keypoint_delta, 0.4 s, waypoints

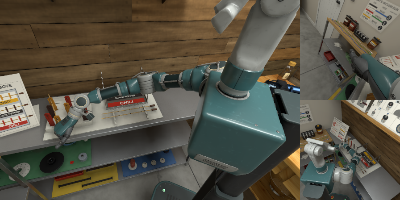R -354 691 429, -5 98 -21, -70 -18 -69, 0, tips 54 100 78, 23 47 56, 5 45 53, -12 42 47, -29 43 48. Base. Camera 760, 4 67 74, 100 -7 0

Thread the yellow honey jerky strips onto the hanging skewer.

R500496498501501501501501501i500502499m500502499r500501499l500501500 B500500500
